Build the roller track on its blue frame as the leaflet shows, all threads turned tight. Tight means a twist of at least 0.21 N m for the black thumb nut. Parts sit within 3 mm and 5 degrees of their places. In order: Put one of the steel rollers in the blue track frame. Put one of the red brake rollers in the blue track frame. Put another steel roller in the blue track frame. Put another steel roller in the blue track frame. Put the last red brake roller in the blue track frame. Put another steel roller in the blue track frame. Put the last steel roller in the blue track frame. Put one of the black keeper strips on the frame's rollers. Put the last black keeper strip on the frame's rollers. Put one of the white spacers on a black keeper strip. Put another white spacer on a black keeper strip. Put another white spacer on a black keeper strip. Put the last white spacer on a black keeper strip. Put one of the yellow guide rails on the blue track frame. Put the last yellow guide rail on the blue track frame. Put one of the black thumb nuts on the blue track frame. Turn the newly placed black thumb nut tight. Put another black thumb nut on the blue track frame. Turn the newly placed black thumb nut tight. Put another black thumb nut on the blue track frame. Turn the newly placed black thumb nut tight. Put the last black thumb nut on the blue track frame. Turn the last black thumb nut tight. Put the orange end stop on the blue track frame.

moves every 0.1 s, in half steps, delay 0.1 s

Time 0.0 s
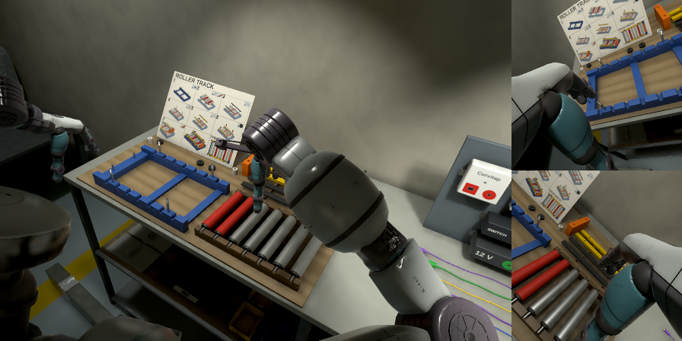C536 R511630414500600500524500597119t521486652i530630654m506630655e583626317 L383632436500600501475501403119t522514652i530370654m506370654e274628386

hold
R500496500 L500502500
R500488500e497504506 Le497494495
R500478500e494502510 L500502500e495486491
R500472500e493494509 Le493480488
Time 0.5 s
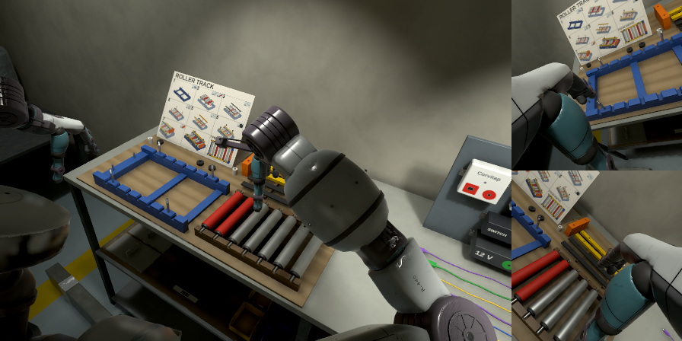C536 R511629414500600500524500597119t521486652i530630654m506630655e583626318 L383633436500600501475501403119t522514652i530370654m506370654e274627385

R499468498e495484507 Le492478486
R500462500e494478506 Le491474484
R500462500e494474506 Le490472483
R500462500e495472503 Le490470483
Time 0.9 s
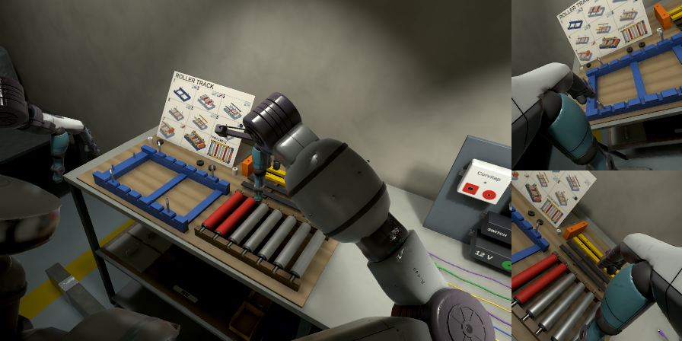C536 R512621414500600500524500597119t521486652i530630654m506630655e581623320 L383633436500600501475501403119t522514652i530370654m506370654e272623383

R500470500e496476500 L500502500e492474486
R500478500e496482500 L500498500e494480490
R501488502 Le499486494
R499498503
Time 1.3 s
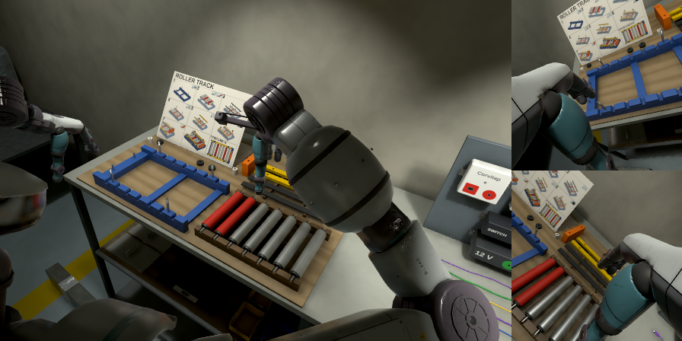C536 R512616414500600500524500597119t521486652i530630654m506630655e580618320 L383632436500600500475500403119t522514652i530370654m506370654e271617380

hold
R500500500
hold
hold
L518506503498510504500t500498501i500502501m500502500
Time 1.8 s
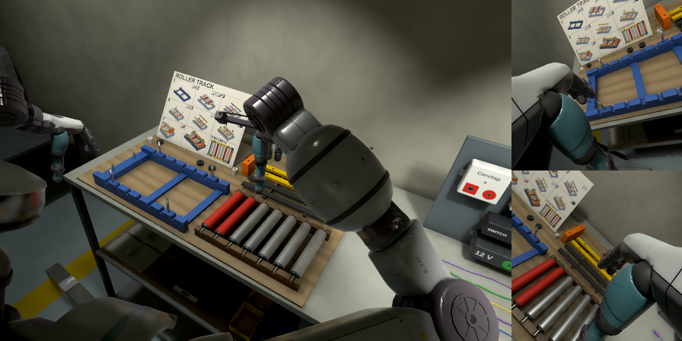C536 R512616414500600500524500597119t521486652i530630654m506630655e580618320 L383633436500600501475501403119t522514652i530370654m506370654e271617379

L539514507496520505500t500495501i500505501m500506500
L556520513493530509500t500492501i500508501m500509500
L563522516493534509500t500490501i500509500m500510500
L566524514493536509500t500490500i500510500m500510500
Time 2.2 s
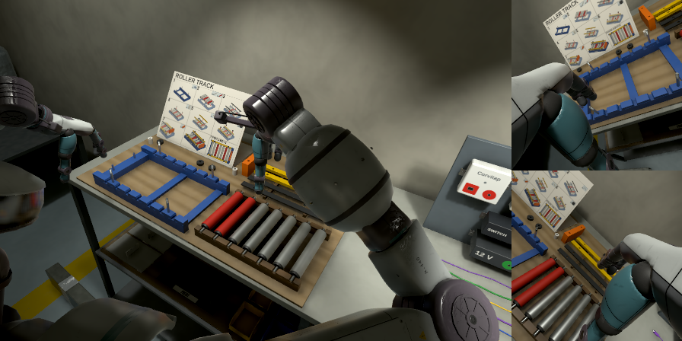C536 R511615414500600500524500597119t521486652i530630654m506630655e580618320 L389635437497600498464497407112t522508653i530376655m506376654e276619385

L565524513493534509500t500490500i500510500m500511500
L565522513492534510500t499490500i500510500m500511500e558510552
L565522513492536510500t499489500i500510500m500511500
L566522514493536509500t500489500i500511500m500511500
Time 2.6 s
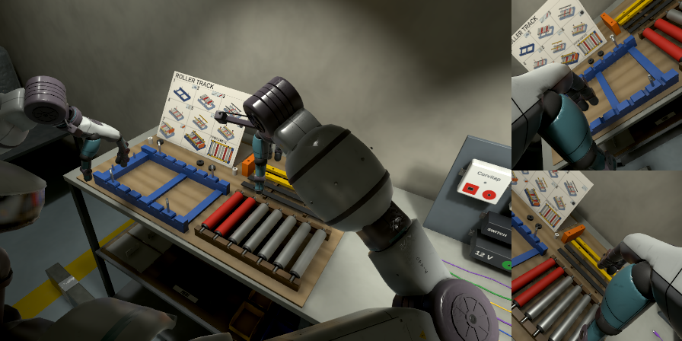C536 R511615414500600500524500597119t521486652i530630654m506630655e580618320 L402640439489599494442489419086t522496653i530390655m506389654e288623396

L565524513493534509500t500490500i500511500m500511500
L565524513493534509500t500490500i500511500m500511500
L565524513493536509500t500491500i500511500m500511500
L565524513493536509500t500491500i500505500m500505500
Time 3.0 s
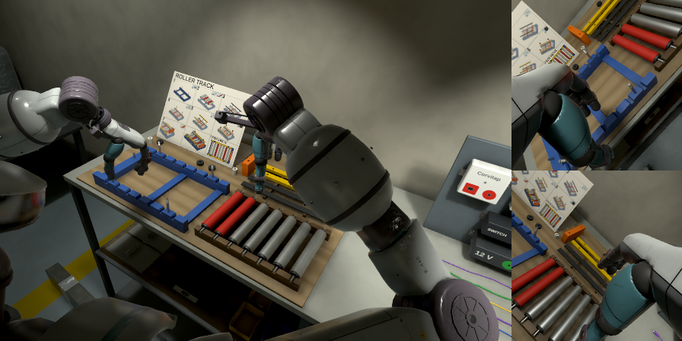C536 R512615414500600500524500597119t521486652i530630654m506630655e580618320 L415644442480598493425480437059t521483653i530403655m506403655e301625406

L565522513493534509500t500502500i500501500m500501500
L564524511493534509500t501495499i500506499m500503499e571502535
L565522513493536509500t500500499i500502500m500502500e572500532
L565524513493536509500t500495500i500502500m500502500e575500530
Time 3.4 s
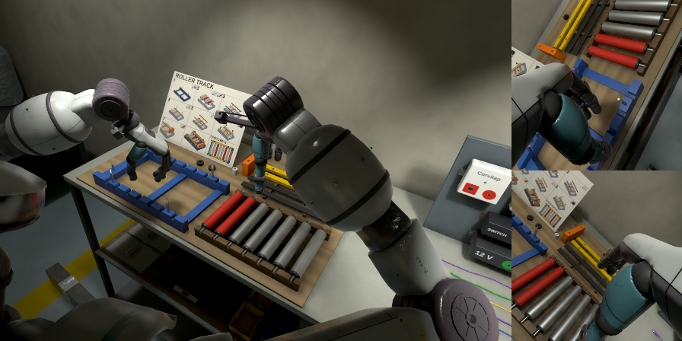C536 R512615414500600500524500597119t521486652i530630654m506630655e580618320 L428649445472596494413472459048t521478653i530410655m506409654e316627414

L565524513493534509500t500492499i500505499m500502500
L564526511493534509500t500500501i500499500m500501500
L564522511493534509500t500500501i500499500
L556518509493530509500m500499500
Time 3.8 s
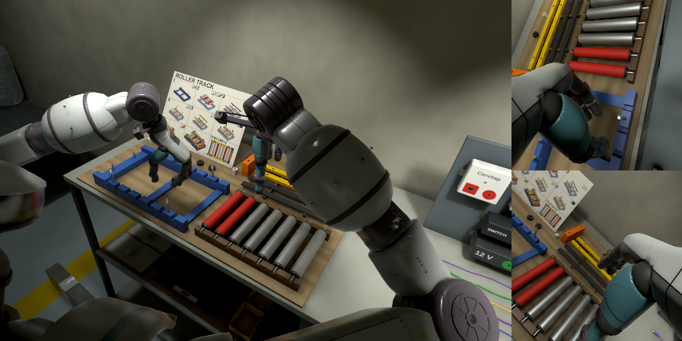C536 R512615414500600500524500597119t521486652i530630654m506630655e580618320 L441654447464593497408465483037t522471653i530414654m506412654e332627420

L543514507496524505500i500499500
L524510505499514503500
hold
L497500499500500500500
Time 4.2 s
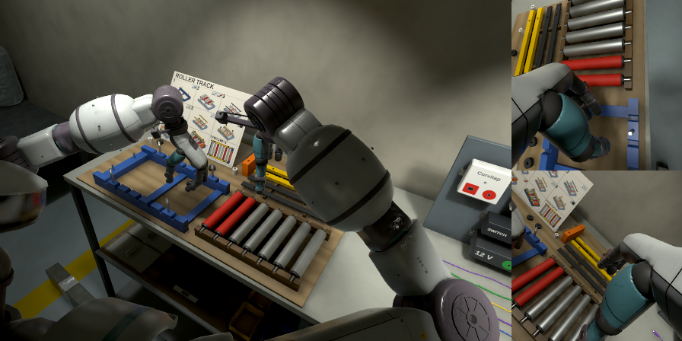C536 R512616414500600500524500597119t521486652i530630654m506630655e580618320 L451657449460592501408460500041t521473654i530412654m506411654e344627422

hold
B500500499
B501499493
B503497480
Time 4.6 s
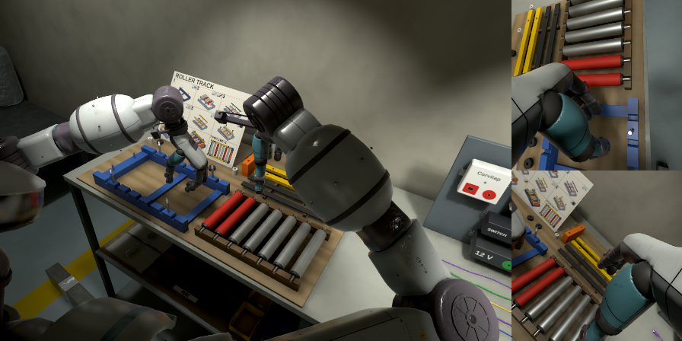C536 R512615414500600500524500597119t521486652i530630654m506630655e580618320 L450657449460592501408460500041t521473654i530411654m506411654e344627422

B504495465
B506493450
L506500499 B507491439
B508490430
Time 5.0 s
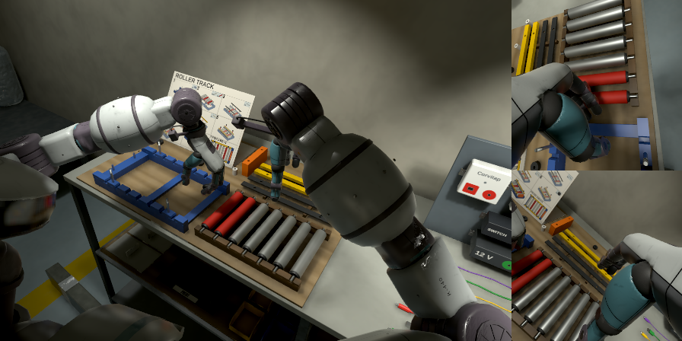C536 R525615406500600500532500595119t521486652i530630654m506630655e586618306 L467658446461592504409460508041t521473654i530411654m506411654e359628429

B508489425
B509489422
B509489423
B509489426
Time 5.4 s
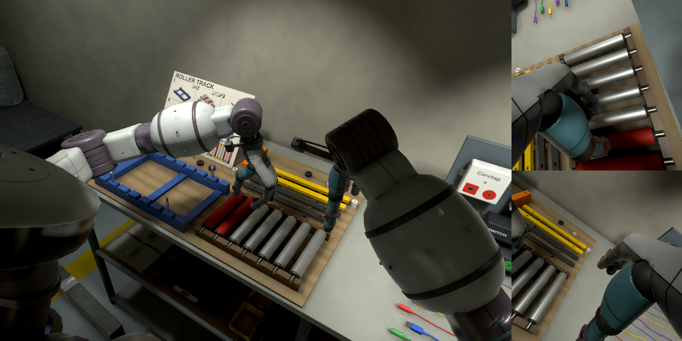C536 R555615381500600500551500586119t521486652i530630654m506630655e594618271 L507658433462592512412460527041t521473654i530411654m506411654e398627438

B508490433
B507491442
B505493454
B503496468
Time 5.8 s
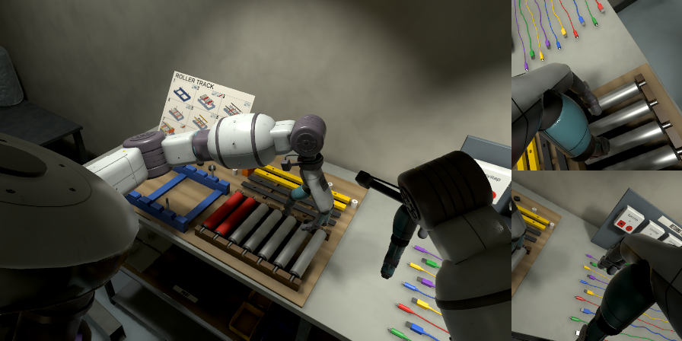C536 R579616353500600500567500574119t521486652i530630654m506630655e595618238 L541658413465591519420460544041t521473654i530411654m506411654e435627440

B502498483
hold
hold
hold
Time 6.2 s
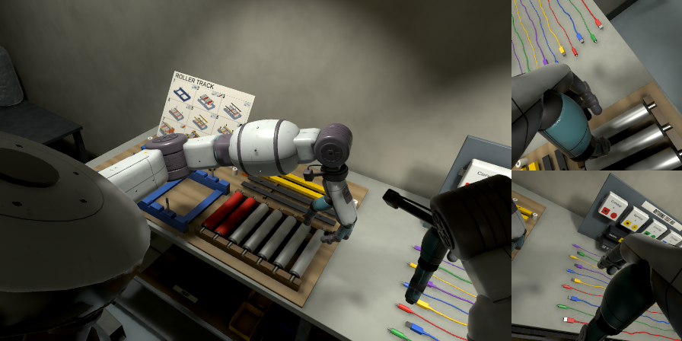C536 R584615343500600501571500570119t521486652i530630654m506630655e593618227 L551657405466591522422460548041t521473654i530411654m506411654e447627439

hold
hold
L497530506
L494560513
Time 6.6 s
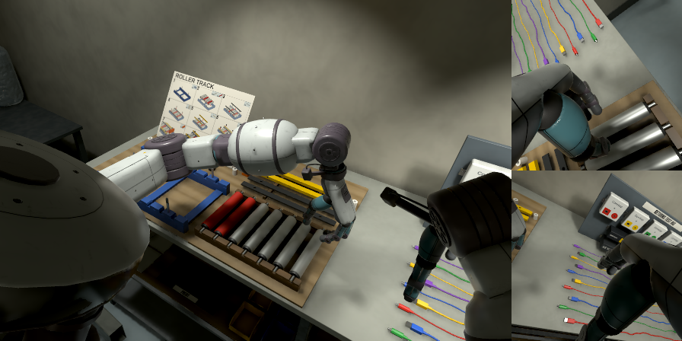C536 R584615344500600500571500570119t521486652i530630654m506630655e593618228 L550657406466592522422460548041t521473654i530411654m506411654e446627439

L492576514
L495564512
L498540504
L500514500
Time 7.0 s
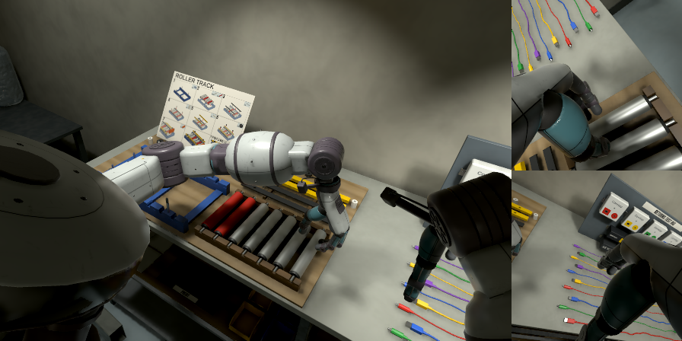C536 R584616344500600500571500570119t521486652i530630654m506630655e593618228 L549670408466592521422460548041t521473654i530411654m506411654e443634439

hold
L500500500
hold
hold
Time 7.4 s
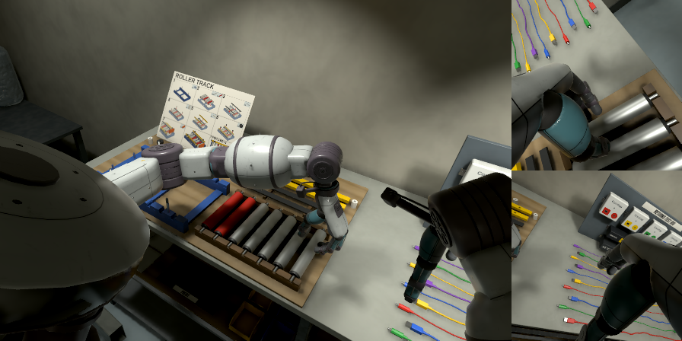C536 R584615343500600500571500570119t521486652i530630654m506630655e593618228 L549672408466592522422460548041t521473654i530411654m506411654e443635438

hold
L498500501
hold
hold
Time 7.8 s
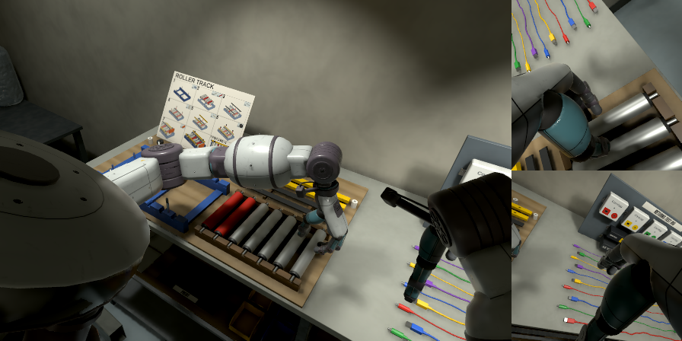C536 R584615344500600500571500570119t521486652i530630654m506630655e593618228 L549672408466592522422460548041t521473654i530411654m506411654e442635439

hold
L499522498
L498544497499500498500
L498554497e487522498
L497546499t500496499i500501500m500501500
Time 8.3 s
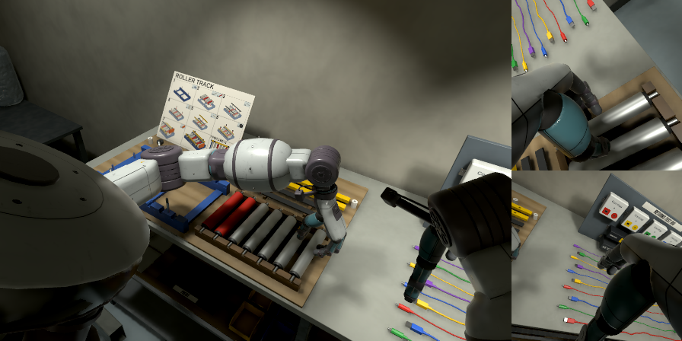C536 R584615343500600500571500570119t521486652i530630654m506630655e593618228 L549676408467592521422460549041t521473654i530411654m506411654e441638438

L498532501t500493499i500499500m499500500
L498520501m499500500
Lt500497500m500501500
L497502502t500498500m501500500
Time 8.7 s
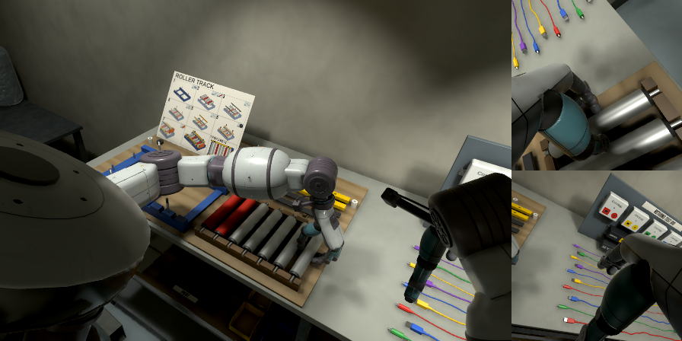C536 R584616343500600500571500570119t521486652i530630654m506630655e593618228 L549683407467592521422461549036t522466653i530410654m505410654e440640438

hold
Lt500498500
hold
hold
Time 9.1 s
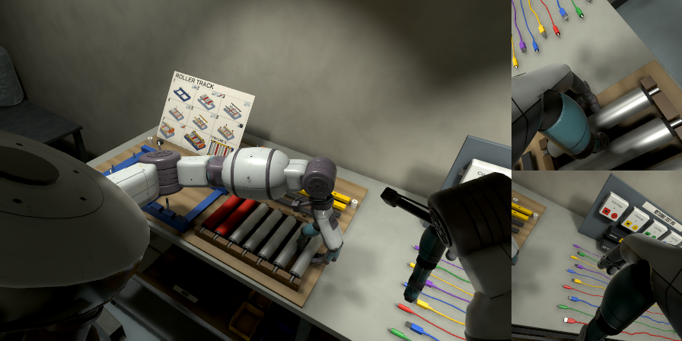C536 R584615344500600500571500570119t521486652i530630654m506630655e593618228 L549683408467592521422461549034t522464653i530410654m506410655e440640438

Lt500498500
hold
L500494500
L500482500t499498500
L500454500t500498499i500503499m500502499
L495428503t501490497i500510499m500506499
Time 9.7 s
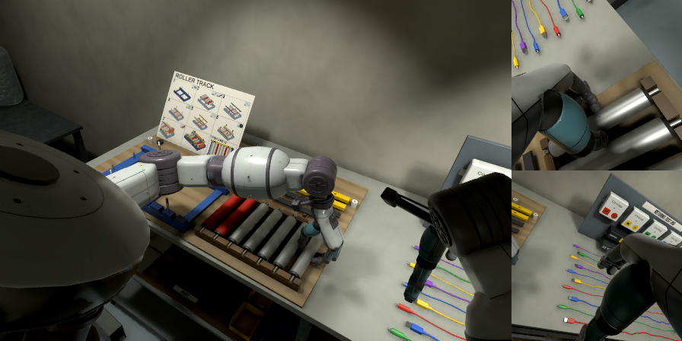C536 R584616344500600500571500570119t521486652i530630654m506630655e593618228 L549682408467592521422461549032t522462653i530409655m506409655e440640438

L481408511t502484495i500513498m500508498
L464408521i500510498e479450519
L440422535t501490497i500507498m500505499
L421446546t498514505i500496502m500500502
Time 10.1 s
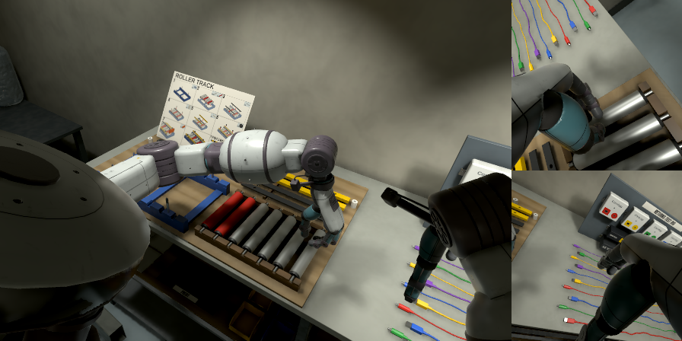C536 R584616344500600500571500570119t521486652i530630654m506630655e593618228 L545666410467592521422461549009t523448649i530421653m506416653e438632441

L407470555t498512506i500497503m500502502
L404484558t498509504i500498502m500503501
L403494559t499499501i500504500m500505500
L403494559t500495500i500505500m500505500e400490512
